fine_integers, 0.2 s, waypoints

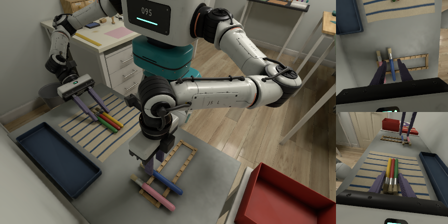R 429 -15 20, 1 83 -55, 100 -1 0, 48. L 485 306 66, 0 -1 -100, -100 0 0, 40. Base. Camera 671 448 523, -60 -37 -71, -57 82 6
42870,-1475,1951,-16381,-16116,-8781,4761,48524,30553,6604,22185,-22178,100,3963,0,0,0

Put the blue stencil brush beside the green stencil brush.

42945,-1490,1877,-16365,-16097,-8813,4761,48807,33439,5804,22222,-22206,43,3963,-22,-1,2
